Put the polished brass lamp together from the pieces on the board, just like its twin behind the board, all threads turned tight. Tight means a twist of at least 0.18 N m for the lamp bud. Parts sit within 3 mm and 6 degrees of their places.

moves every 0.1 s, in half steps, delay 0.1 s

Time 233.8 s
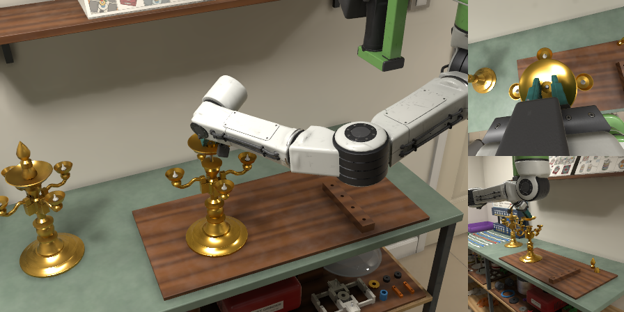C533 R478678546478579557593500536023e552634458

R501502497
R501500497
hold
hold
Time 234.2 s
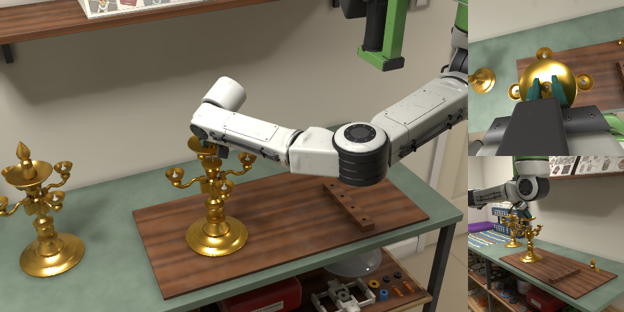C533 R478679546478579557593500536023e553635458

R500524500
R500548500e504524500
R502546499
R501526497
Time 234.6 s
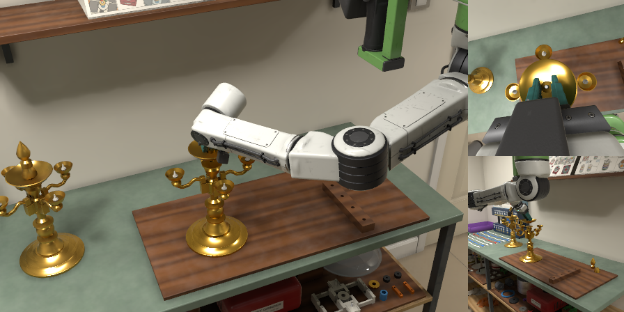C533 R478685546478579557593500536023e553638458

hold
R500502500
hold
hold
R500500500500500500525
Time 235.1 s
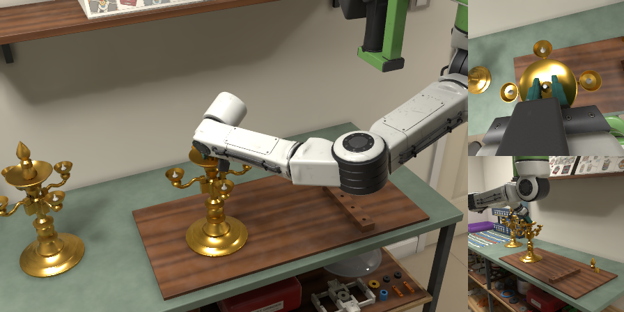C533 R478688546478579557593500536023e553639458

hold
hold
hold
hold
hold
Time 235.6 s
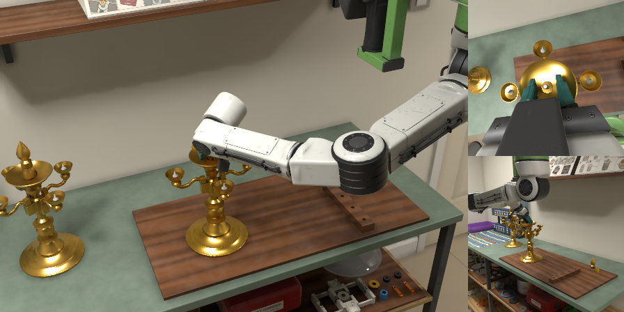C533 R478688546478579557593500536047e553639458

R503490492
R509472479
R514454466
R517444458
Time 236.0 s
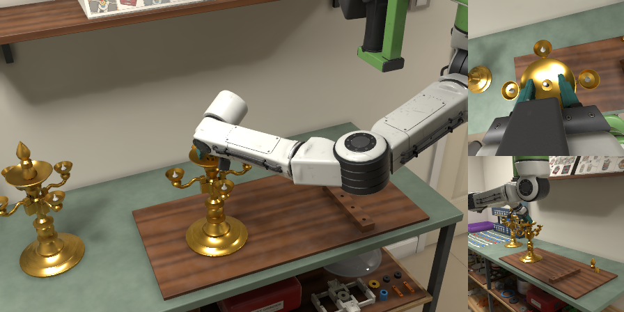C533 R479684543478579557593500536048e555637455

R522452469e524470468
R532470493500498500500
R549494525
R568512554500496500500
